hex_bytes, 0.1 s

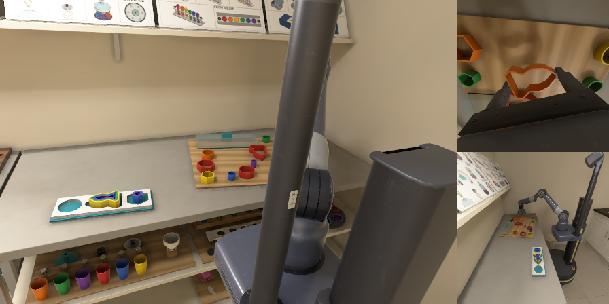R 291 483 1123, 0 100 1, 54 1 -84, 93. Base. Camera 558, 3 44 90, 100 -7 0

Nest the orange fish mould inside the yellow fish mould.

6897B18048068115CD2A7800800800
